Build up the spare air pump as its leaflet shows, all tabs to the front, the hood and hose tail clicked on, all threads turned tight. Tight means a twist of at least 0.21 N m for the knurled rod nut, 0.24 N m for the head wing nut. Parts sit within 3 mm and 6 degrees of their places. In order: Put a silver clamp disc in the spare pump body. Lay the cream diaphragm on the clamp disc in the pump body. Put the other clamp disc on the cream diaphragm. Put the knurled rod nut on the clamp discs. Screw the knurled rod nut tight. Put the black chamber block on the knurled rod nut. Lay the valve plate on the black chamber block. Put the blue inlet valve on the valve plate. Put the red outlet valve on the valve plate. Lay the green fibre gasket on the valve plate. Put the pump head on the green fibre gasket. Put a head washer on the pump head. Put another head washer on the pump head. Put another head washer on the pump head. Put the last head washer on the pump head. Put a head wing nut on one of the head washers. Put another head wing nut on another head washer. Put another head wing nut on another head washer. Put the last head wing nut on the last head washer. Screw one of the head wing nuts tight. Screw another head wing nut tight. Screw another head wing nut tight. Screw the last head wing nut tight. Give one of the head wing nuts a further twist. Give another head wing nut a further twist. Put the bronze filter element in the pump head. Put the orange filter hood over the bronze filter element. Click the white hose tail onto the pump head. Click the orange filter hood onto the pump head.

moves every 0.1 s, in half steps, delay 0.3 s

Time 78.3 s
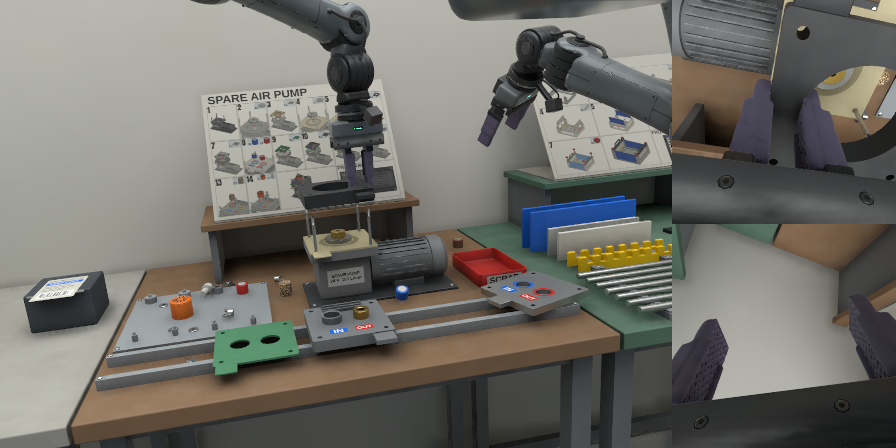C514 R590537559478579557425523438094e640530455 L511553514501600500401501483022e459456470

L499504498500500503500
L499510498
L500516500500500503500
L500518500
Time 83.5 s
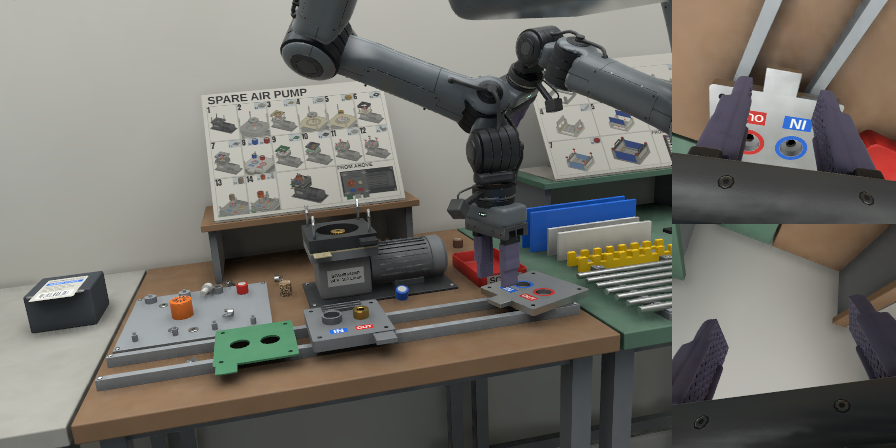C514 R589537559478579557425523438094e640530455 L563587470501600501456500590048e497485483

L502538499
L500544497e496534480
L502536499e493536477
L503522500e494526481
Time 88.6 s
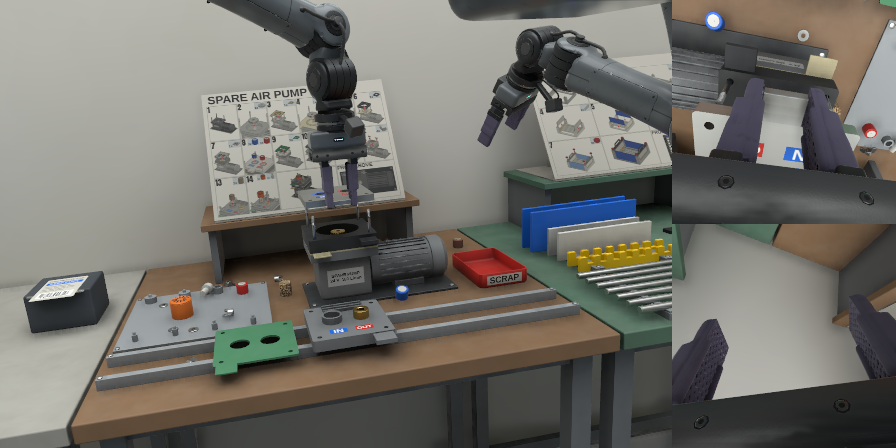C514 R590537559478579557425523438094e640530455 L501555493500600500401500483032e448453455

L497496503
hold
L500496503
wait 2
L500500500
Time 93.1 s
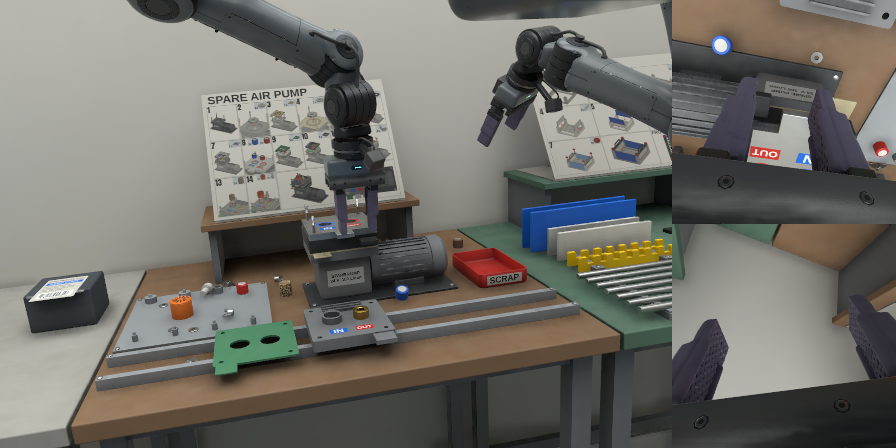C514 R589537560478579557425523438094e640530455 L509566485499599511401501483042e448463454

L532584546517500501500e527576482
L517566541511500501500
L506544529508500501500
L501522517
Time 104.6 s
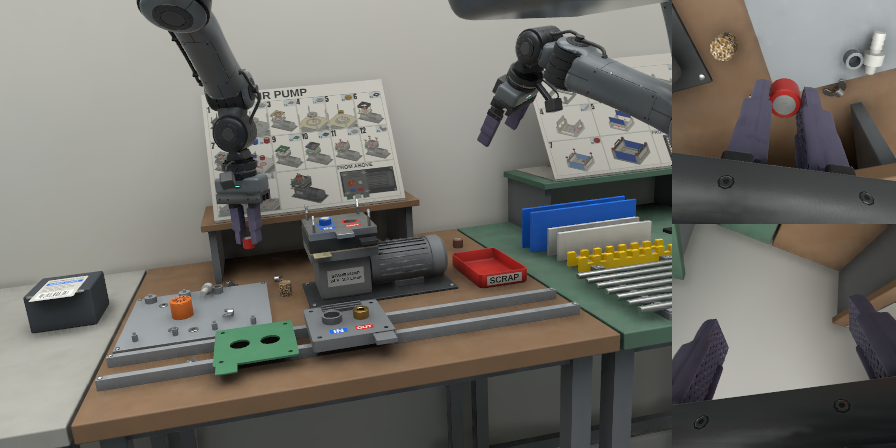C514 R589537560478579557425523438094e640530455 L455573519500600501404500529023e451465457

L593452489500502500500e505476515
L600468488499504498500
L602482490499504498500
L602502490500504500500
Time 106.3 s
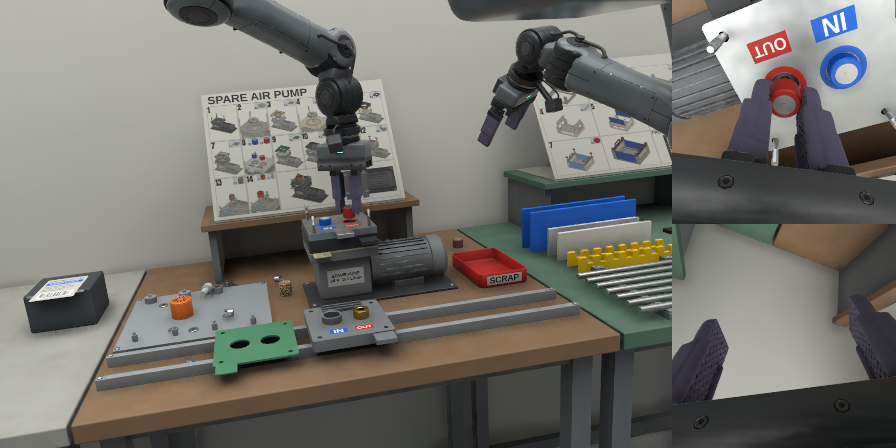C514 R589537559478579557425523438094e640530455 L504563514500600500406500535023e457463466

L500512500
L500512500498500501500
L499510498
L500508500e503496503
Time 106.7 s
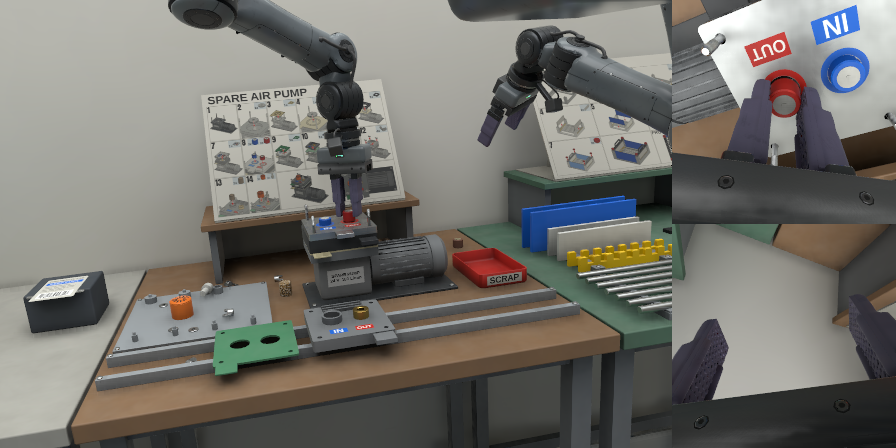C514 R589537559478579557425523438094e640530455 L504565514500600498406501535023e459464467

hold
hold
hold
hold
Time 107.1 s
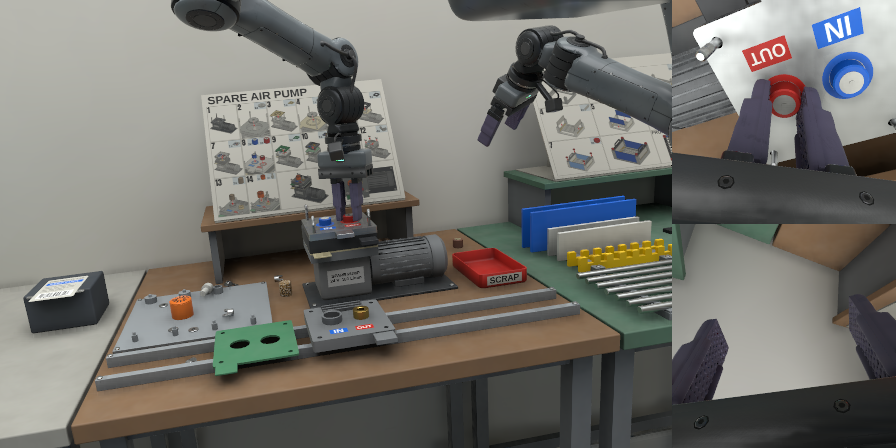C514 R589537559478579557425523438094e640530455 L504567514499600498406500535023e460465468

L500502500500500500510
hold
hold
hold
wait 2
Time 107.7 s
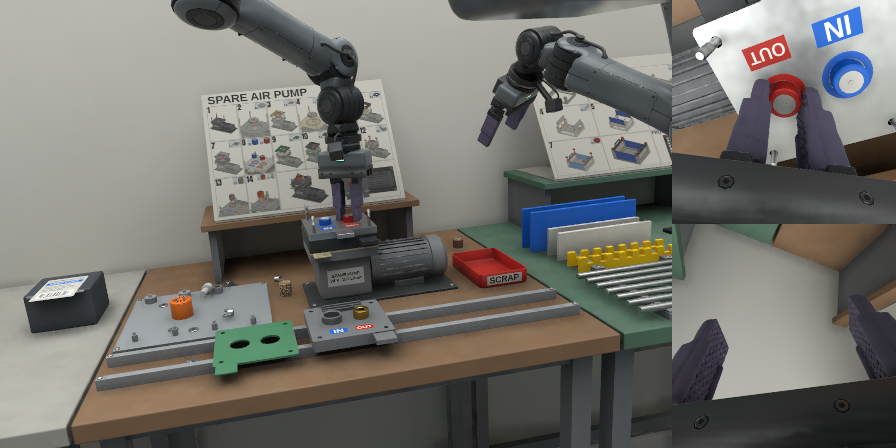C514 R589537559478579557425523438094e640530455 L504567514499600498406500535031e460465468

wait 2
L499490498500500500515
L499478496500498500500
L491458487500494500500
L482442473500490500500
L468438451501484502500e456446458
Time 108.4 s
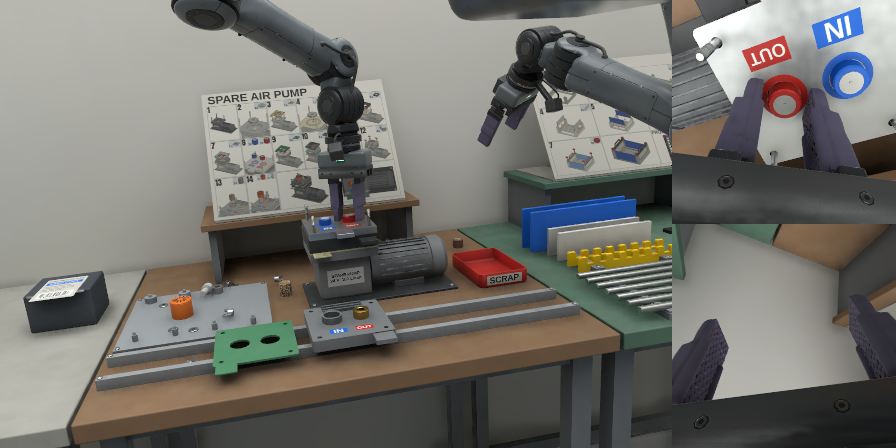C514 R590537559478579557425523438094e640530455 L504566514499600498406500535033e459464468

L457446431500482500500e449440444
L450460417500484500500
L446476409500486500500
L444486406500486500500
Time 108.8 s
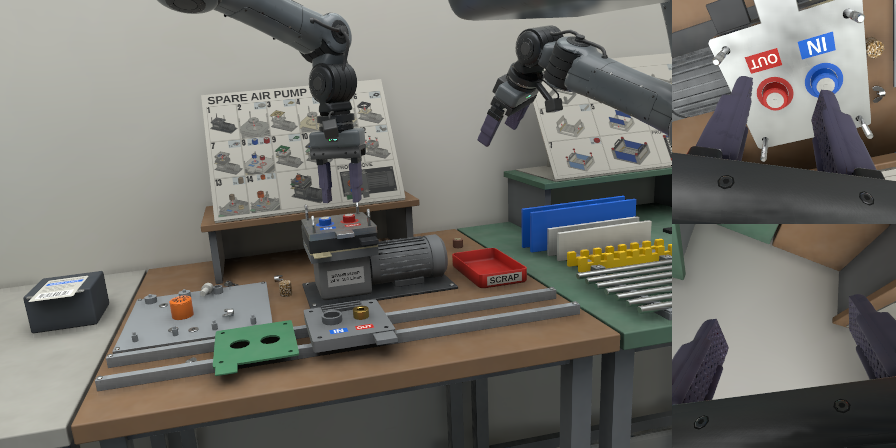C514 R589537560478579557425523438094e640530455 L500555507499600499404500528048e453457462

L442496405500486500500
L442504405500488500500e468496388
L444510406500488500500e476494386
L444516406500488500500
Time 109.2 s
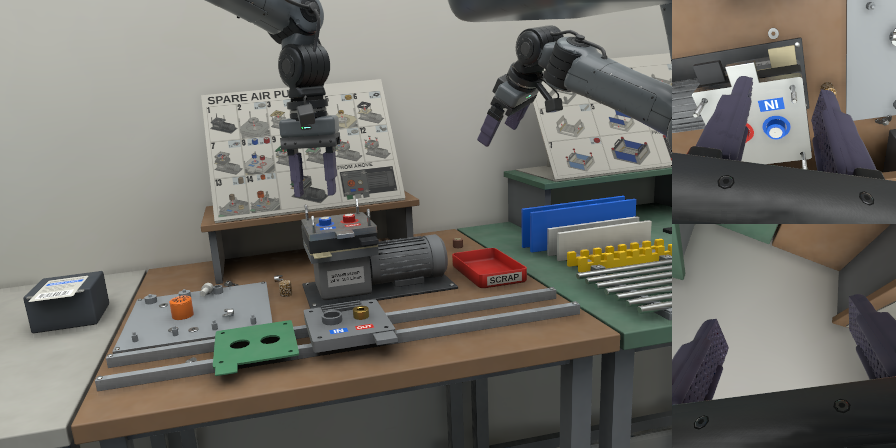C514 R589537559478579557425523438094e639530455 L489548488499600499401499516048e441451442

L446524406500488500500
L446534409500488500500
L447542414500488500500
L450550417500488500500
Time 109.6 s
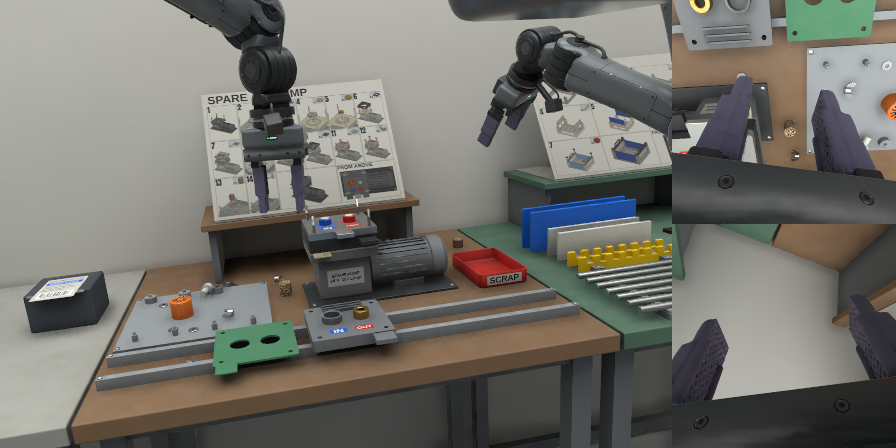C514 R589537559478579557425523438094e639530455 L476550467500600500400500507048e435451415

L454560421500488500500
L457572431501488502500
L465580443501488502500
L474586457501488502500
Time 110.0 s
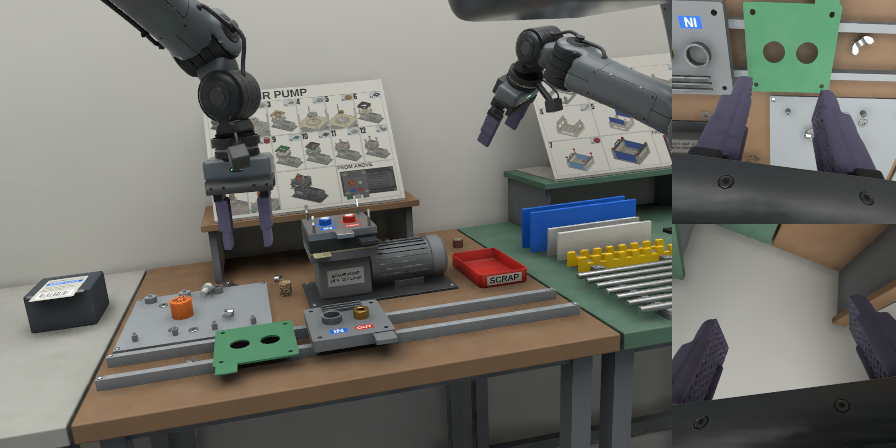C514 R589537559478579557425523438094e639530455 L466558450500600500400500499048e437453390

L481584469500488500500
L490566482500490500500
L495542494
L497520497
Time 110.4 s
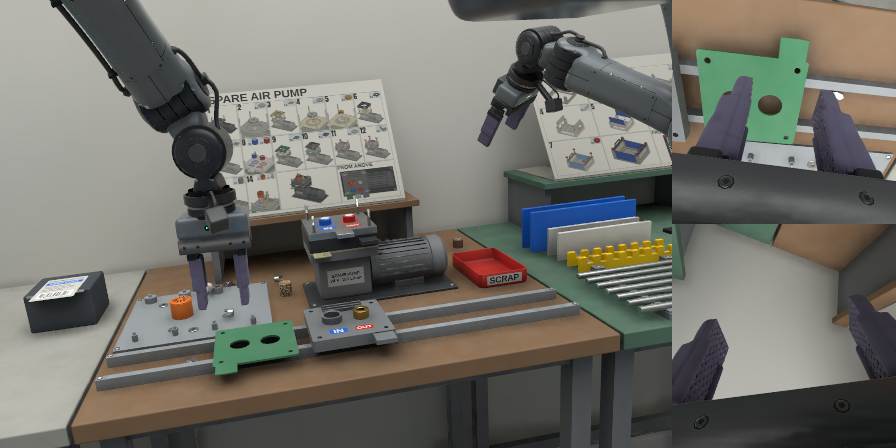C514 R589537559478579557425523438094e640530455 L457574435499600500401499489048e440456382

L499506498
hold
L501500502500498500500
hold
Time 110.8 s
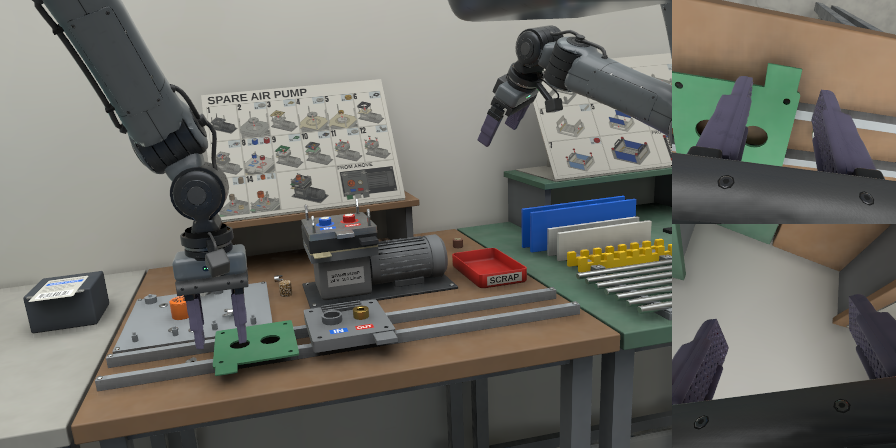C514 R590537560478579557425523438094e640530455 L455587432499600500401499484048e439459386

hold
L500514500
L500532500502500499500
L503544500e500526518
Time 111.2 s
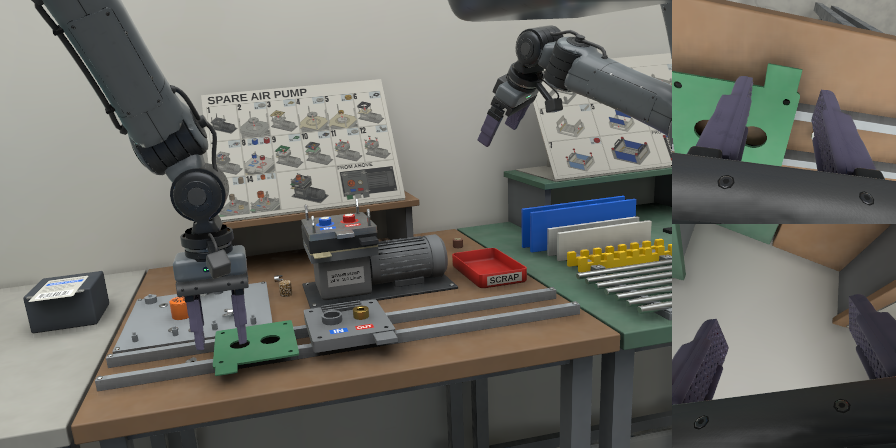C514 R589537559478579557425523438094e640530455 L455588432499600500401499483048e439460387

L501544502
L500534500
L498518501
L499508498
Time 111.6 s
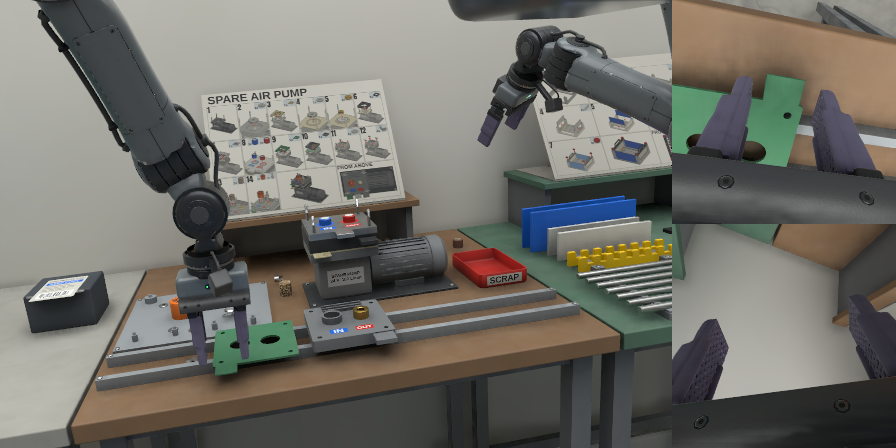C514 R589537559478579557425523438094e640530455 L455595432500600500401500483048e439463390

hold
hold
hold
L500500500500500500460
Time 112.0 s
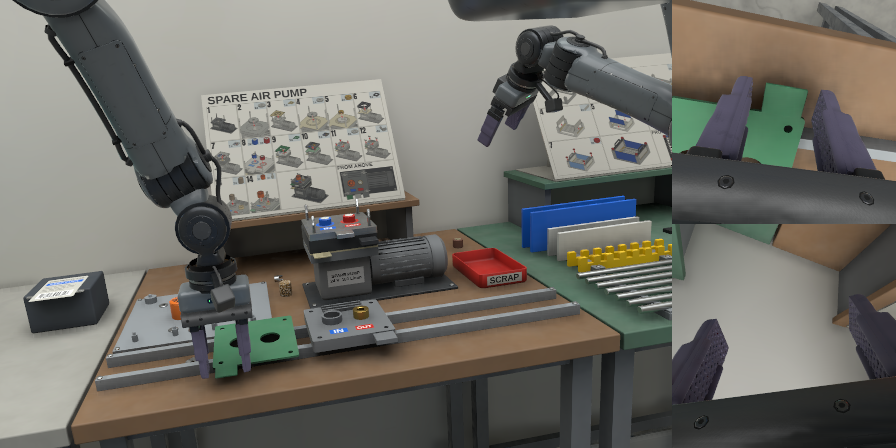C514 R589537559478579557425523438094e640530455 L455599432500600501401500483048e439466392

L500500500500500500460
L500500500500500500460
hold
hold
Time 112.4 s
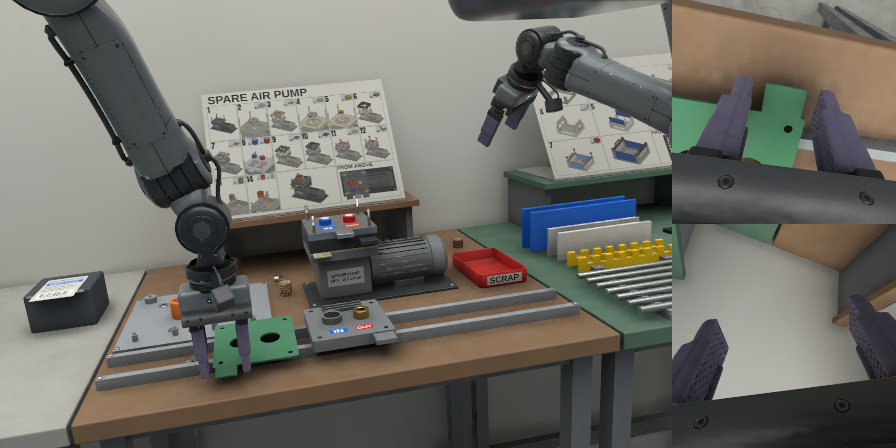C514 R589537559478579557425523438094e640530455 L455599432500600501401500483048e439466392

L500500500500500500462
hold
hold
hold
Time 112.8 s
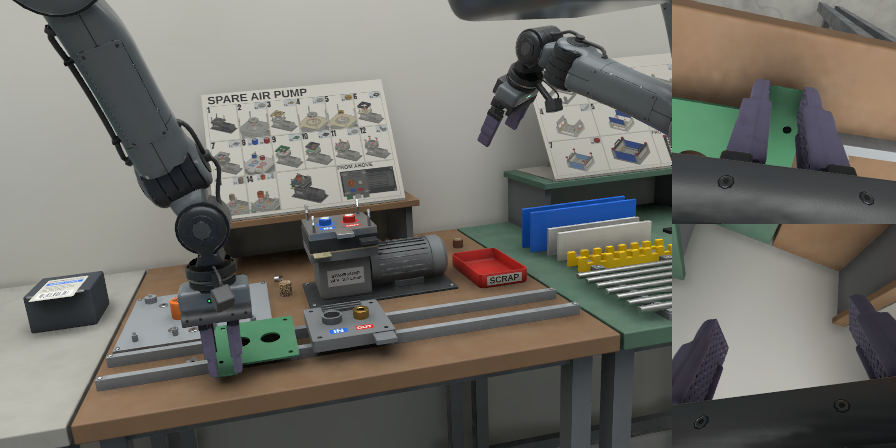C514 R589537559478579557425523438094e640530455 L455599432500600501401500483017e439466392

hold
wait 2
L500502500500500500540
L500502500500500500540
L500500500500500500540
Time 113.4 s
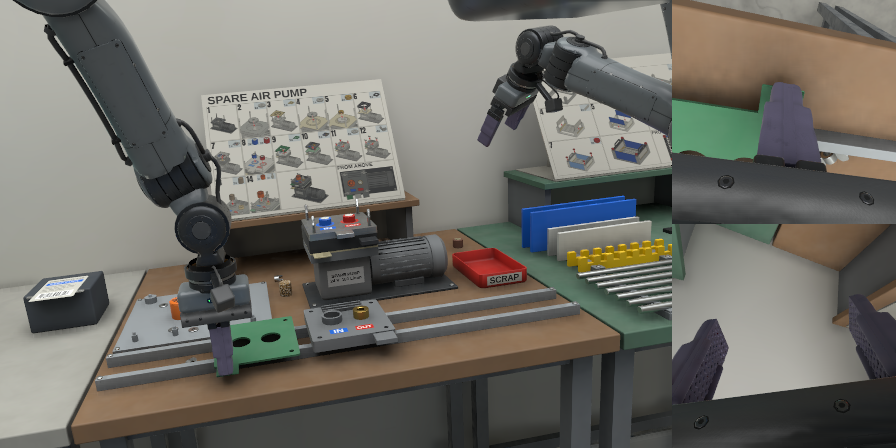C514 R589537559478579557425523438094e640530455 L455598432500600501401500483000e439466392

L500500500500500500540
L500500500500500500540
L500502500500500500538
hold
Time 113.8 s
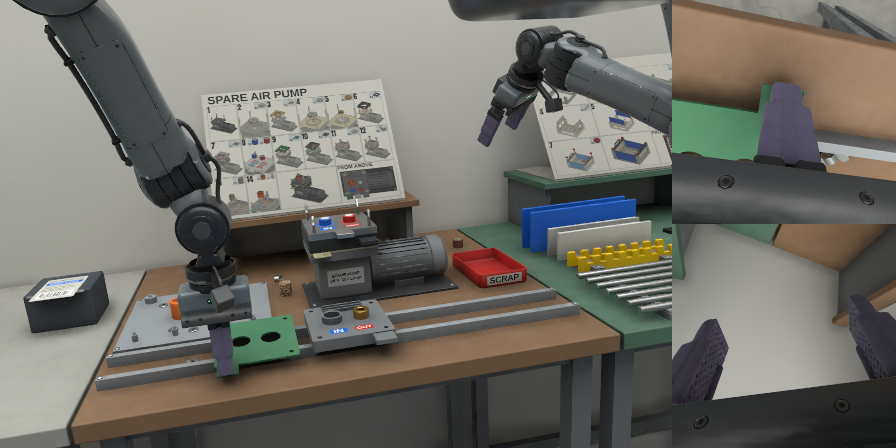C514 R589537559478579557425523438094e640530455 L455599432500600501401500483000e439466392

hold
hold
hold
L500498500
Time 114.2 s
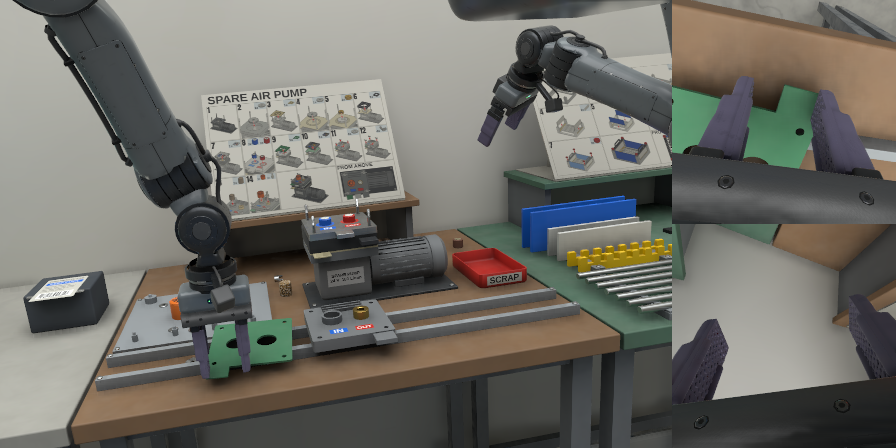C514 R589537559478579557425523438094e640530455 L455599432500600501401500483049e439466392

L500494500
L500486500
L500476500
L500466500
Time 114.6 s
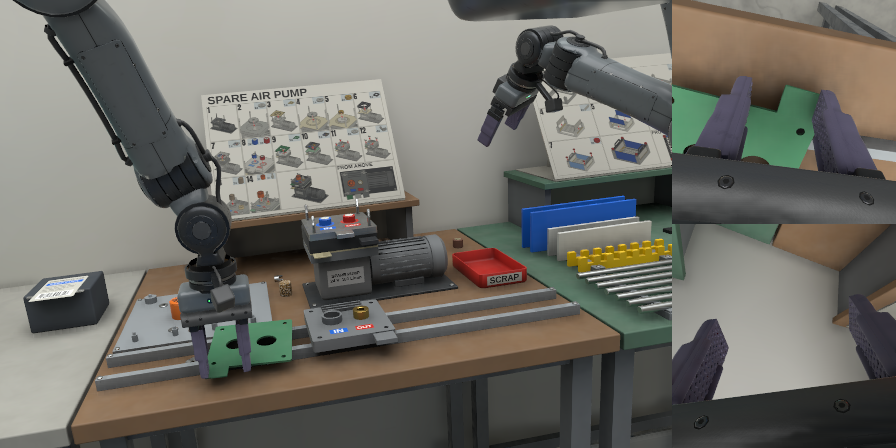C514 R589537559478579557425523438094e640530455 L455598432500600501401500483049e439466392

L500462500
L500466500
L500474500
L500484500
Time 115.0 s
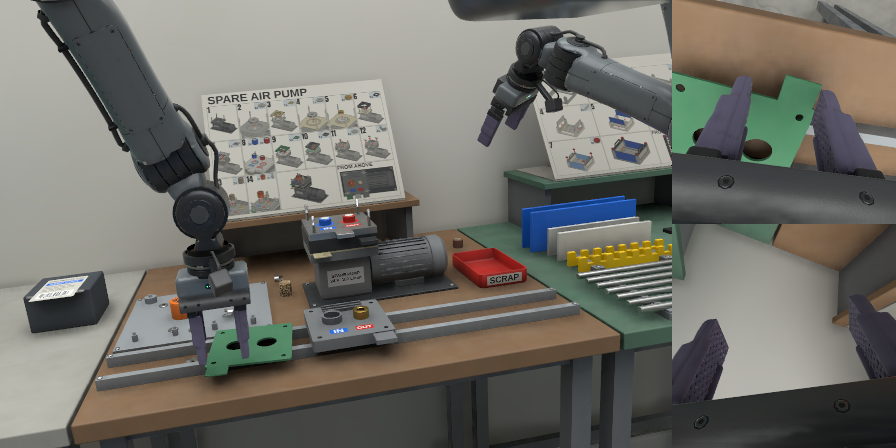C514 R589537559478579557425523438094e640530455 L455592432500600501401500483049e439463389

hold
hold
hold
L496510498500502500500
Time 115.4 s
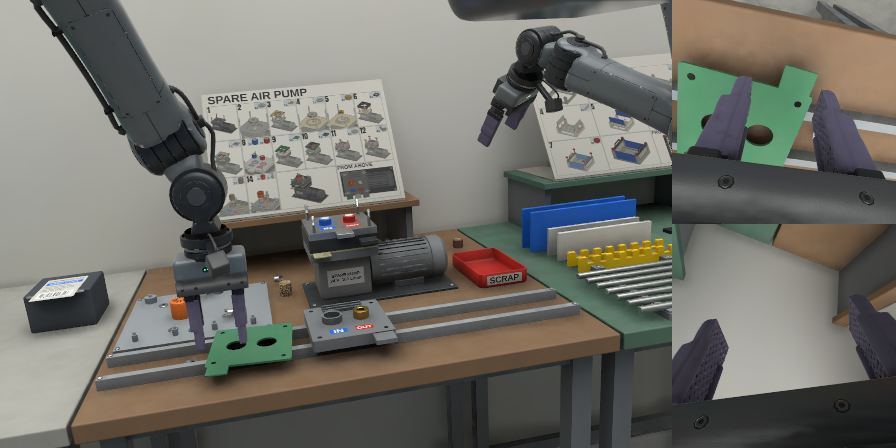C514 R589537559478579557425523438094e640530455 L455587432500600501401500483049e439460385

L492520499500508500500
L487532498498512501500
L486538496497514500500
L489536499500510500500
L494528500500506500500
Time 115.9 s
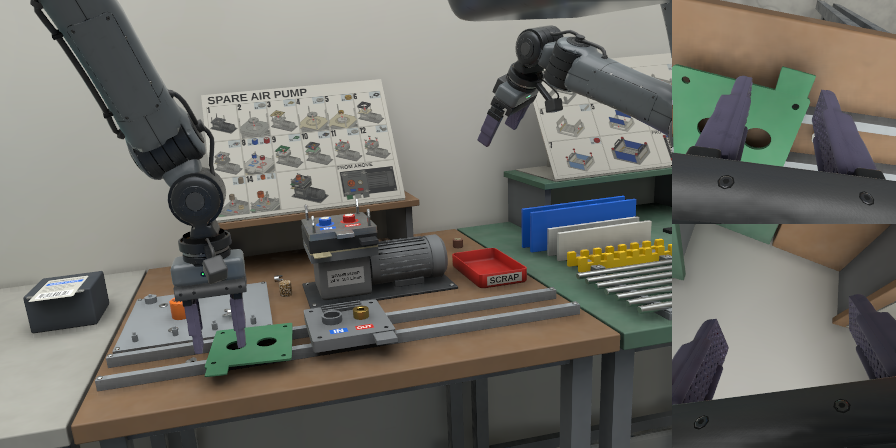C514 R589537559478579557425523438094e640530455 L455589432500600501401500484049e439461386

L499518498
L500512500
hold
hold
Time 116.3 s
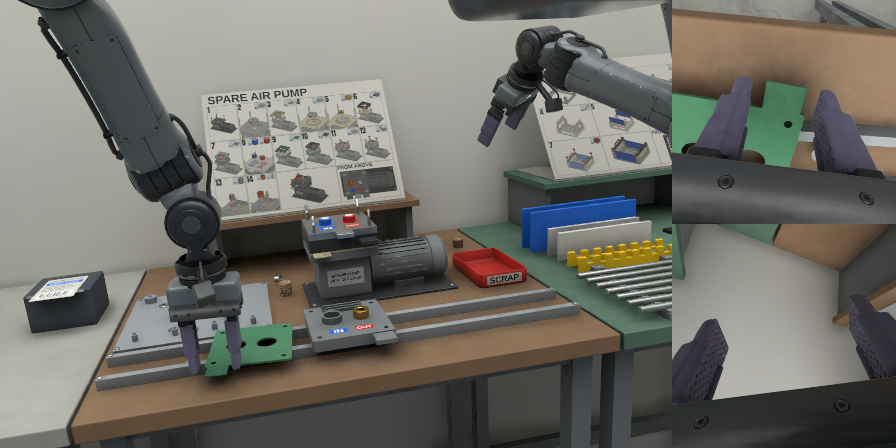C514 R589537560478579557425523438094e640530455 L452597431500600500400500493049e439465391

hold
L498500501500500500460
L498500501500500500460
L500500500500500500460
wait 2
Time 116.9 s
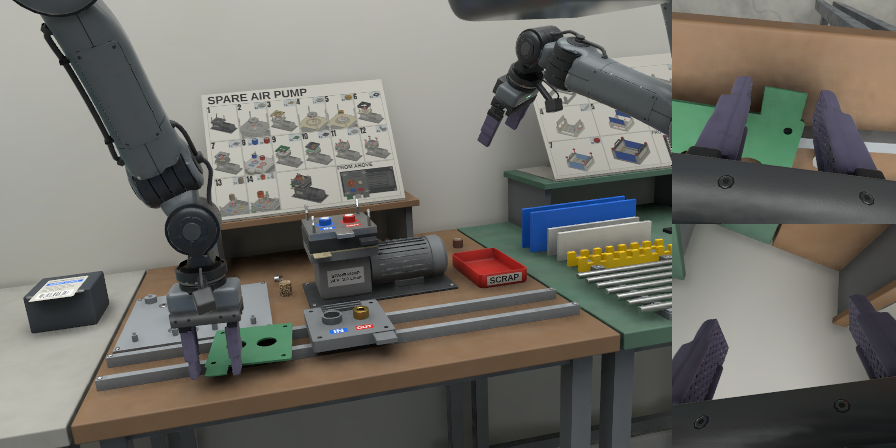C514 R589537559478579557425523438094e640530455 L452599431500600500400500493049e439466392

L500500500500500500460
hold
hold
hold
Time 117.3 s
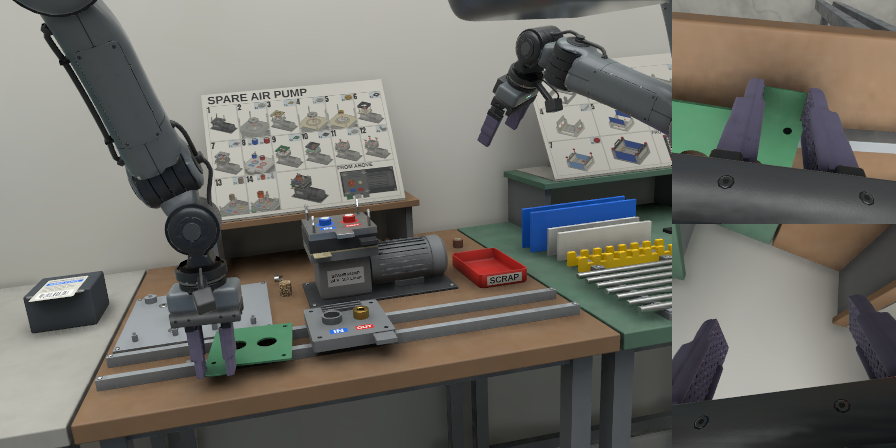C514 R589537559478579557425523438094e640530455 L452599431500600500400500493031e439466392

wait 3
L500492500
L500482500
L501462502
L504440505
L507420515500498500500
L514410522
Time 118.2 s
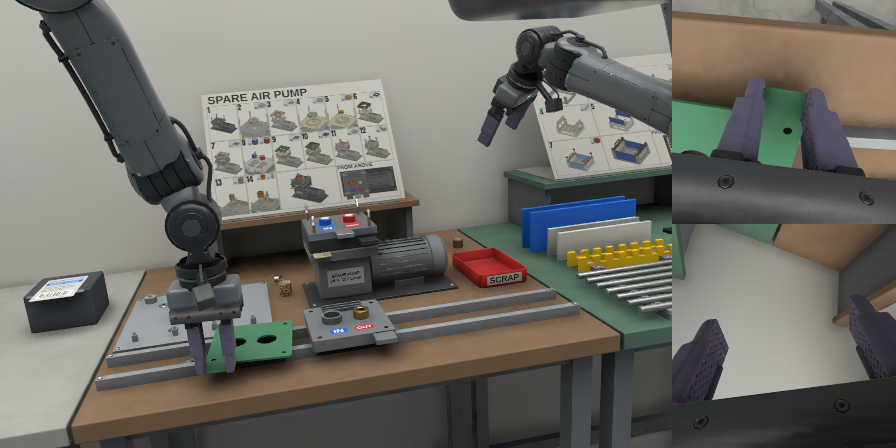C514 R590537559478579557425523438094e640530455 L452597431500600500400500493031e439465391

L524408535499498498500
L532412546499496498500
L537422558500496500500e489488528
L543432566500496500500e485494553
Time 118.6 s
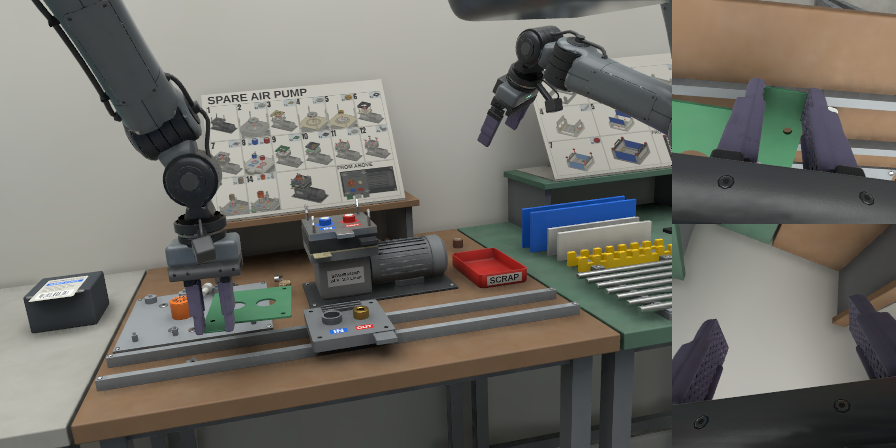C514 R589537559478579557425523438094e640530455 L454580434500600500400500493031e440458383

L549440576e480498575
L553450581499498498500
L553460584500498500500
L556468587500496500500
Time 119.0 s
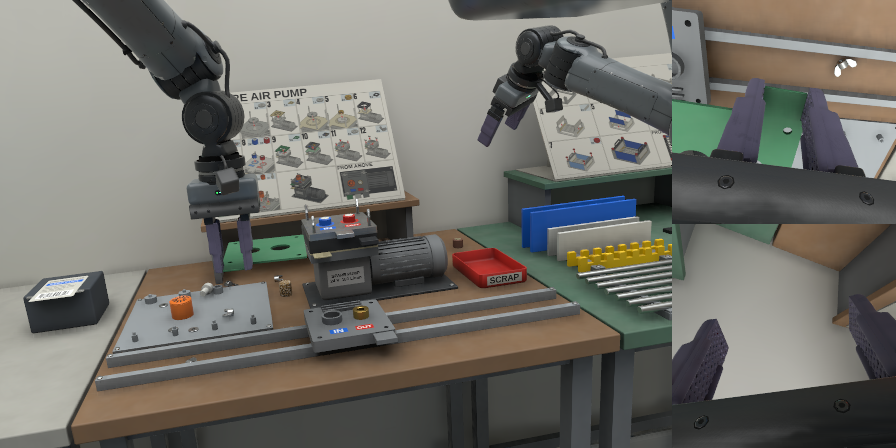C514 R589537559478579557425523438094e640530455 L462563446500600500401500490031e438455388

L557476588
L558484590500496500500e509494621
L557492588502496499500e520484622
L554500585502496499500
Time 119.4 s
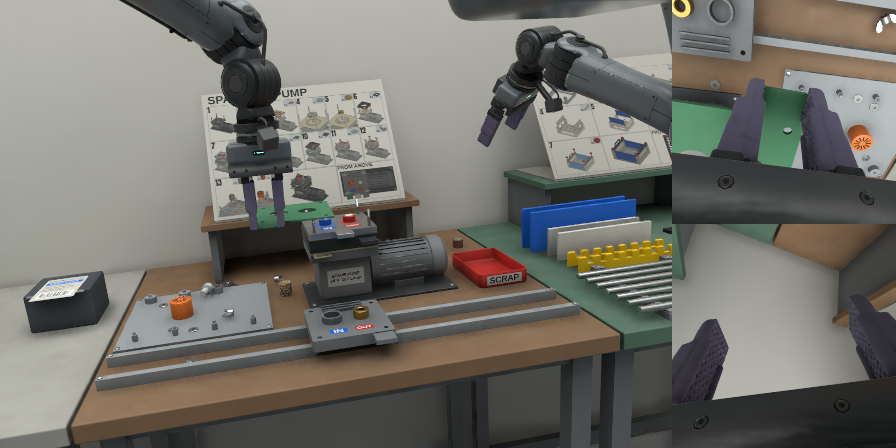C514 R589537559478579557425523438094e640530455 L474553464500600499401500488031e435456410

L544510567
L533516548500496500500
L519516526
L506514510
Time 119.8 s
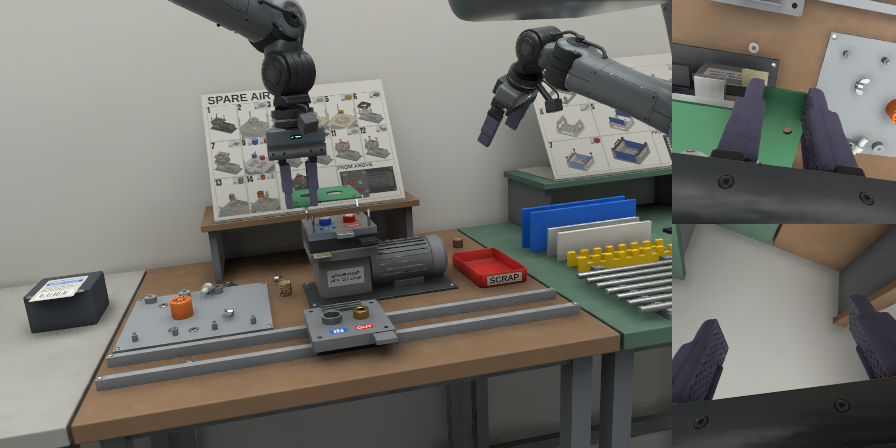C514 R589537560478579557425523438094e640530455 L486551484500600499401500485031e439455436

L500508503
L500502500
hold
hold
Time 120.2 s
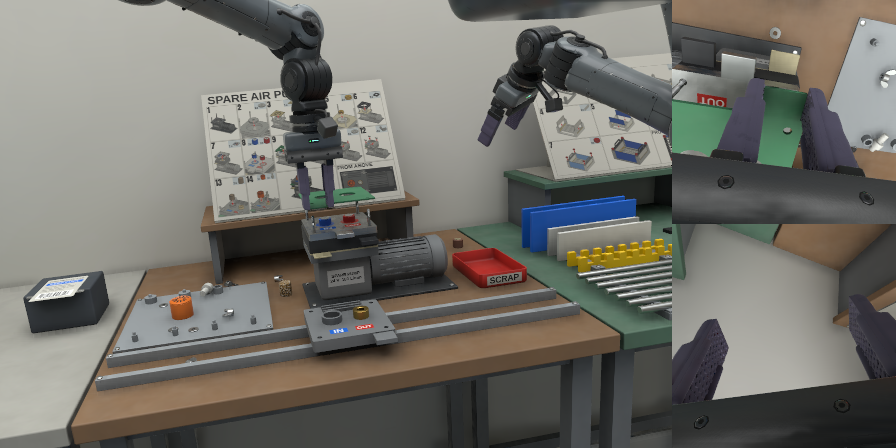C514 R590537560478579557425523438094e640530455 L491555491500600499401500483031e443457445

L500506500502500499500
L500512500
L500518500
L500522500
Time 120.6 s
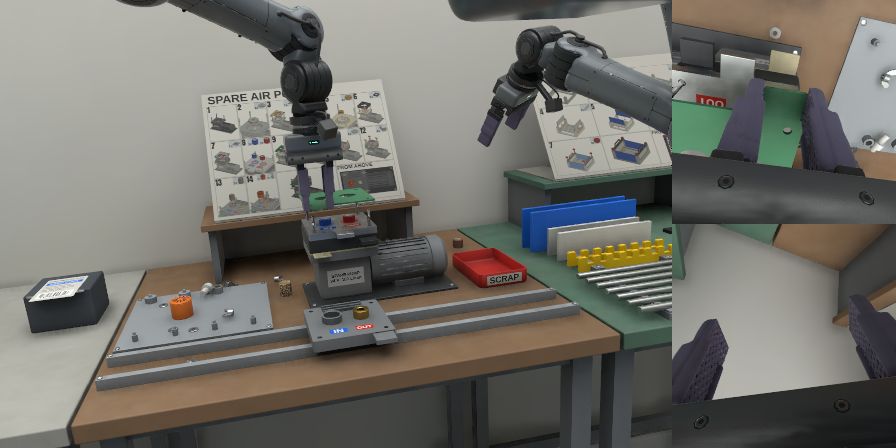C514 R589537559478579557425523438094e640530455 L491555491500600499401500483031e443458445

L500524500503500500500
L500524500
L500528500
L500532500e508510509
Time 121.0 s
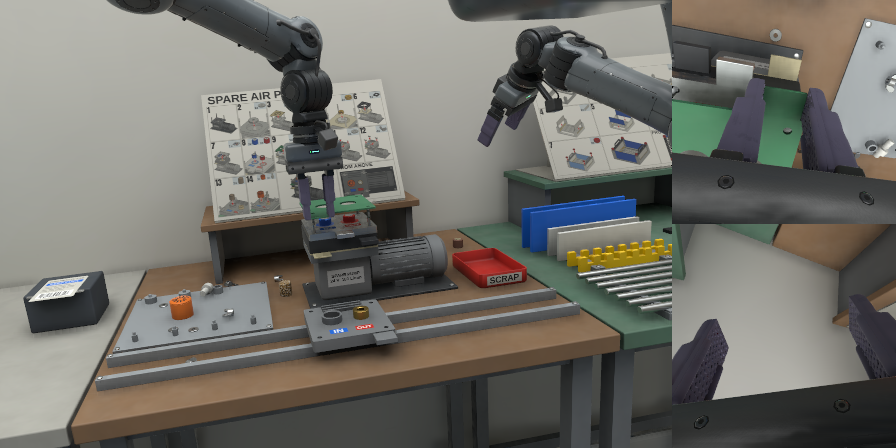C514 R589537559478579557425523438094e640530455 L491559491500600500401500483031e443460445

L500526500e505508506
L500514500
hold
hold
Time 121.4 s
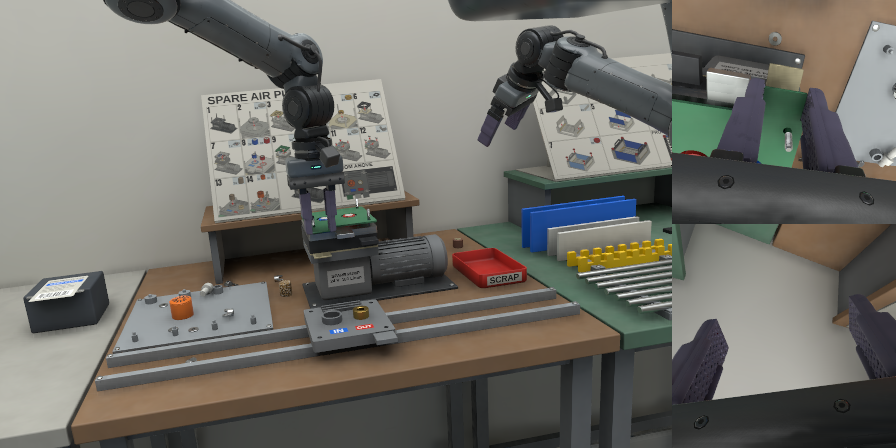C514 R590537559478579557425523438094e640530455 L491566491500600500401500483031e444463445

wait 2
L500500500500502500510
hold
L500500500500500500500
hold
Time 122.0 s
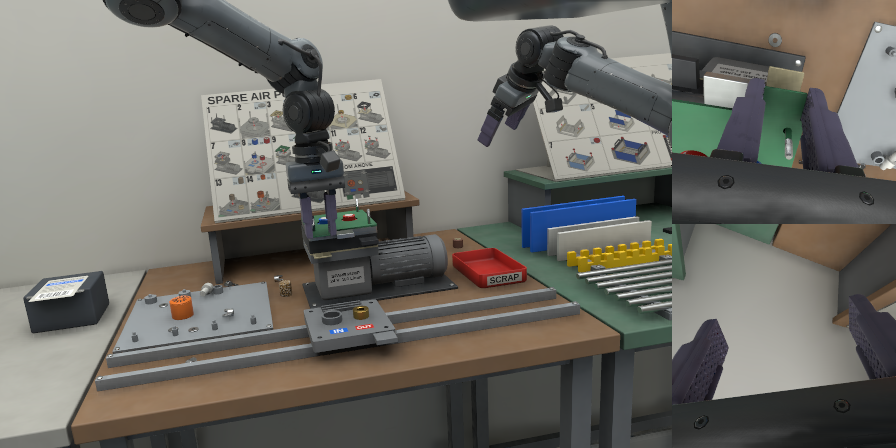C514 R589537559478579557425523438094e640530455 L491567491500600501401500483031e444464445

hold
hold
L500492494500500500540
L504486486500500500540
L510488462500500500538
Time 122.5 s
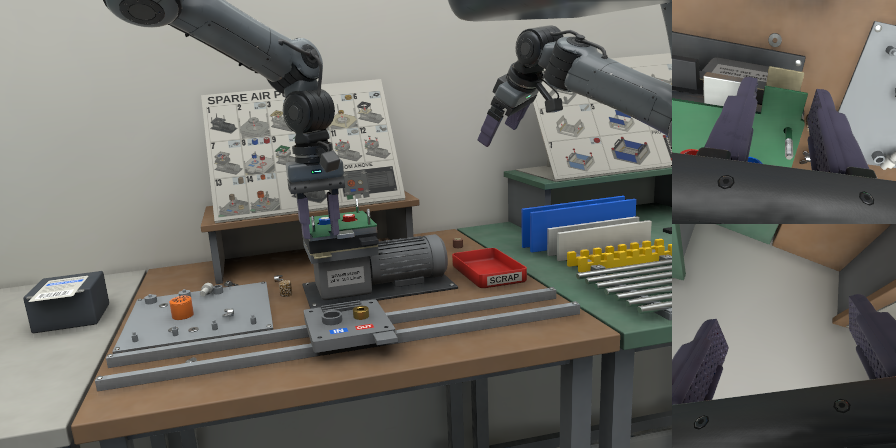C514 R589537559478579557425523438094e640530455 L491567491500600501401500483041e444464445

L516496436
L521520414
L524544405e492528457
L524562411e496534461
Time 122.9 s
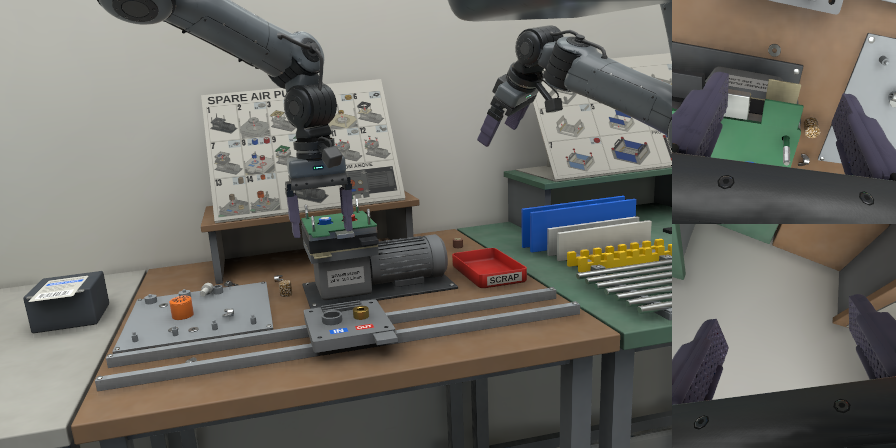C514 R589537560478579557425523438094e640530455 L492565487500600501401500483081e443463443

L520568425
L514558446
L508540467
L503518485
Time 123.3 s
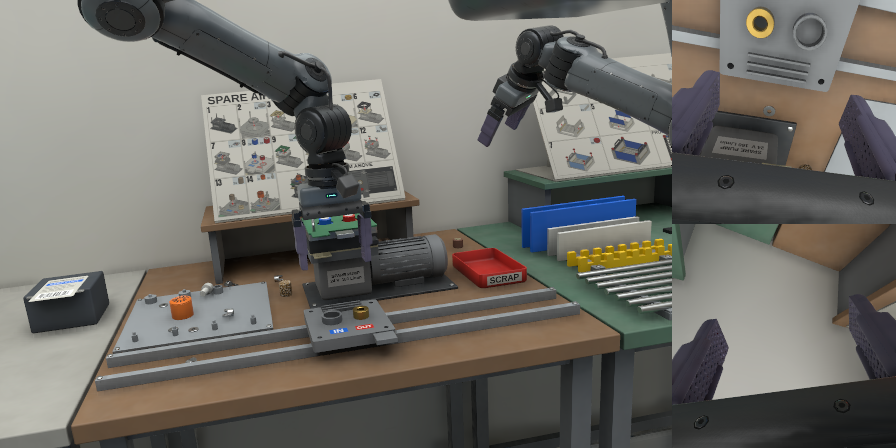C514 R589537559478579557425523438094e640530455 L497573467500600500401500483093e441469434

hold
L500500500
hold
hold
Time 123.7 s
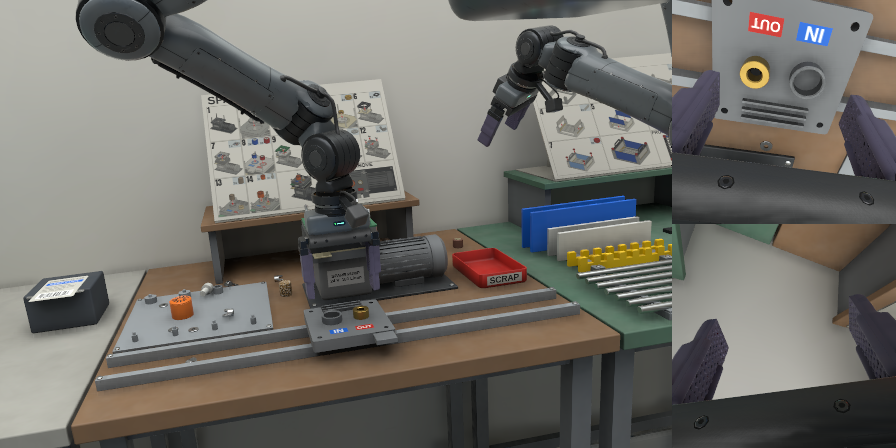C514 R589537559478579557425523438094e640530455 L499583459500600501401500483093e441474429

hold
L500516500
L501534502
L503544500
L500544500
L498532501
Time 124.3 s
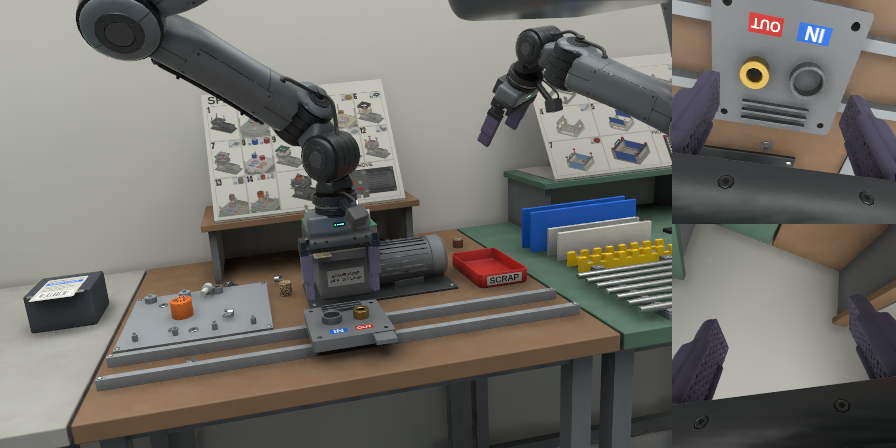C514 R589537559478579557425523438094e640530455 L499584459500600500401500483093e442475429

L500520500e506506510
Le503500510
L498502501
hold
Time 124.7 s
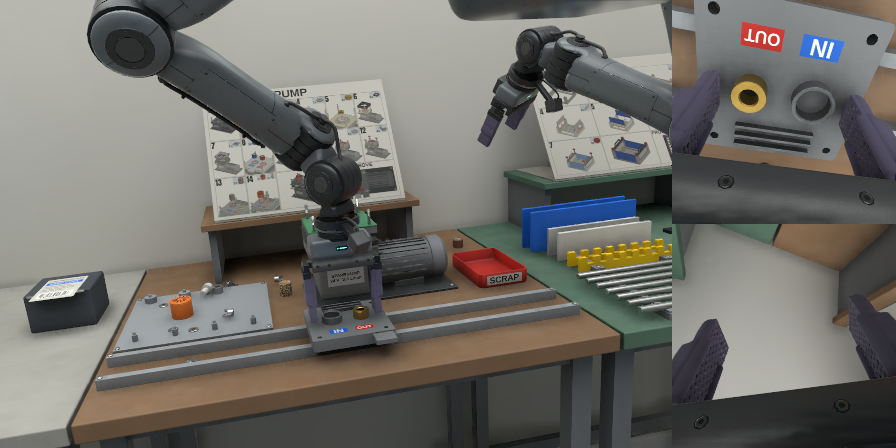C514 R589537559478579557425523438094e640530455 L499593459500600500401500483093e444480430

hold
L500500500500498500460
L500500500498498501460
L500500500498500501460
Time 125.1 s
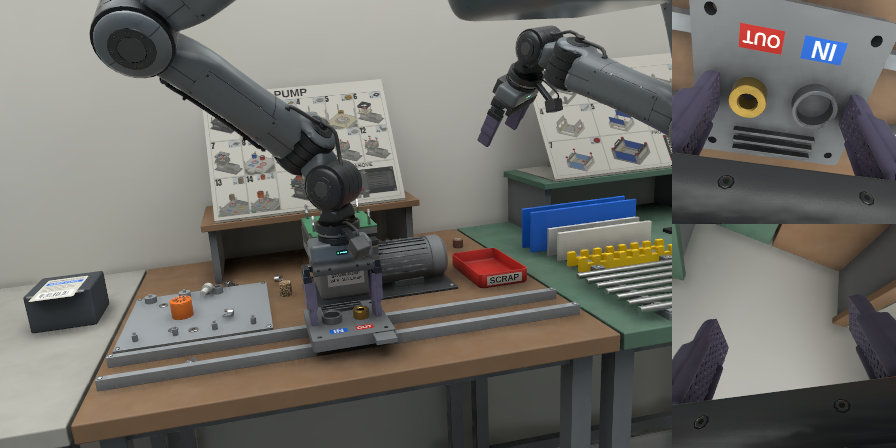C514 R589537559478579557425523438094e640530455 L499594459500600500401500483093e444480431

hold
L500498500500500500460
L502498499500500500460
L500498500500500500490
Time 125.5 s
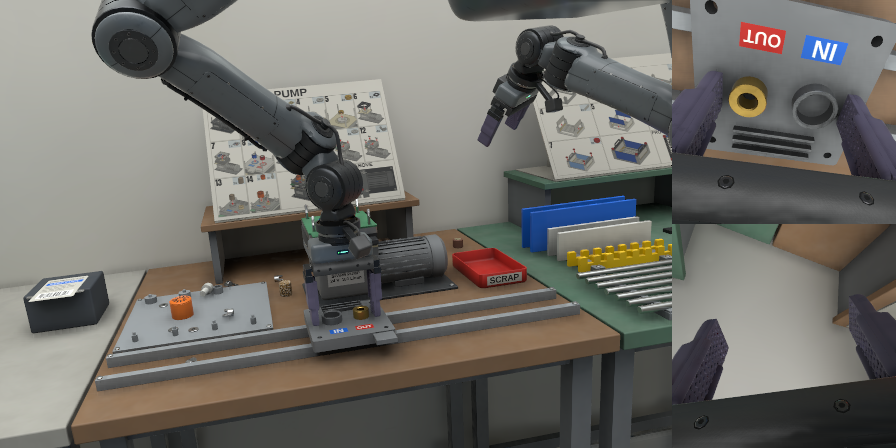C514 R589537560478579557425523438094e640530455 L499594459500600500401500483082e444480432

L500498500500500500490
L500498500500500500490
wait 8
L500490500
L498480501
L498458504
L499430508
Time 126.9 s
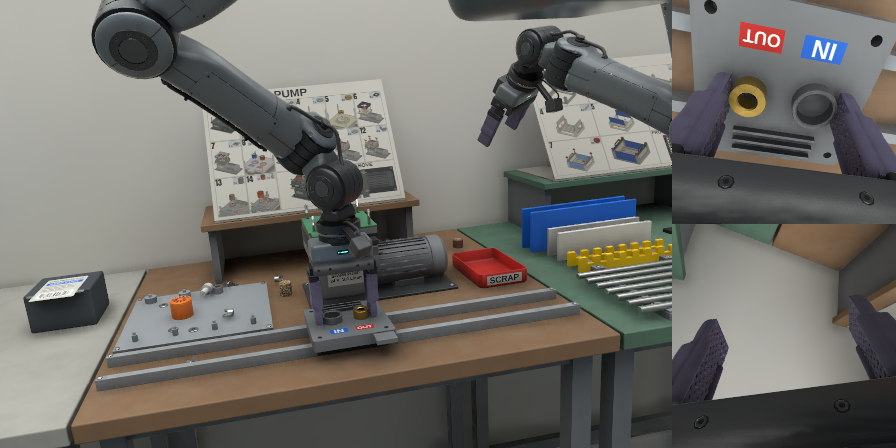C514 R590537559478579557425523438094e640530455 L499594459499600500402499483077e444480431

L499408517
L500400524e487446516
L497398534
L498398541
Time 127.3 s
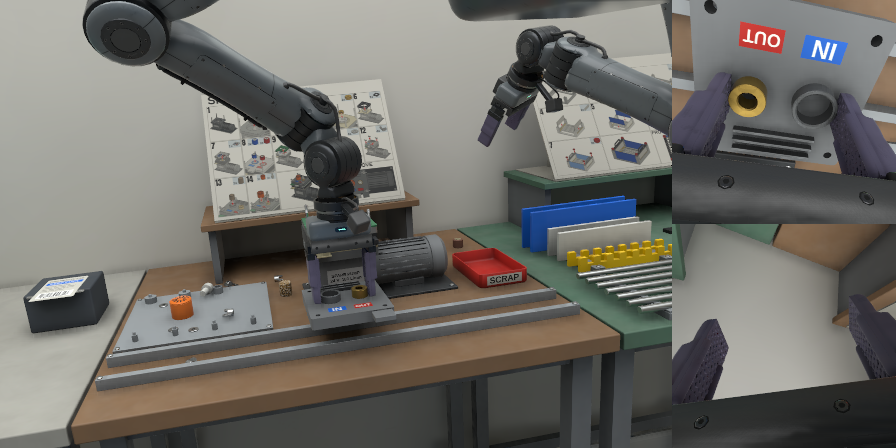C514 R590537559478579557425523438094e640530455 L499583460500600500402500483077e442476431

L499402554
L499408564e506434547
L498420575e514418559
L496430585e521416561
